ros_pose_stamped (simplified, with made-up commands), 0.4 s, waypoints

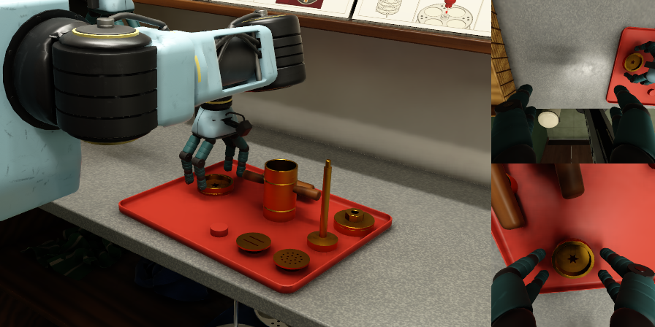R 523 21 35, 0 0 -100, -99 17 0, 76, tips 19 -47 131, 19 46 131, -19 47 131, -19 -46 131. L 489 250 234, 0 0 -100, 0 -100 0, 112, tips 19 66 131, 19 -66 131, -19 -66 131, -19 66 131. Camera -294 -685 502, 73 57 -38, 62 -79 2
right_pose: {position: {x: 0.5233, y: 0.0206, z: 0.0355}, orientation: {x: -0.644, y: 0.765, z: 0.002, w: 0.001}}
right_gripper: {position: 0.0764}
right_thumb: {thumb_x: 0.0185, thumb_y: -0.0465, thumb_z: 0.1309}
right_index: {index_x: 0.0186, index_y: 0.0461, index_z: 0.1309}
right_middle: {middle_x: -0.0186, middle_y: 0.0467, middle_z: 0.1310}
right_ring: {ring_x: -0.0186, ring_y: -0.0462, ring_z: 0.1311}
left_pose: {position: {x: 0.4890, y: 0.2503, z: 0.2342}, orientation: {x: 1.000, y: 0.000, z: -0.001, w: 0.001}}
left_gripper: {position: 0.1117}
left_thumb: {thumb_x: 0.0186, thumb_y: 0.0661, thumb_z: 0.1310}
left_index: {index_x: 0.0186, index_y: -0.0661, index_z: 0.1310}
left_middle: {middle_x: -0.0186, middle_y: -0.0661, middle_z: 0.1310}
left_ring: {ring_x: -0.0186, ring_y: 0.0661, ring_z: 0.1310}

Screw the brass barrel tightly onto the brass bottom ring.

right_pose: {position: {x: 0.5227, y: 0.0160, z: 0.0579}, orientation: {x: -0.644, y: 0.765, z: 0.002, w: 0.001}}
right_gripper: {position: 0.0769}
right_thumb: {thumb_x: 0.0185, thumb_y: -0.0468, thumb_z: 0.1309}
right_index: {index_x: 0.0186, index_y: 0.0468, index_z: 0.1307}
right_middle: {middle_x: -0.0186, middle_y: 0.0466, middle_z: 0.1313}
right_ring: {ring_x: -0.0186, ring_y: -0.0470, ring_z: 0.1309}
left_pose: {position: {x: 0.4889, y: 0.2496, z: 0.2344}, orientation: {x: 1.000, y: 0.000, z: -0.001, w: 0.001}}
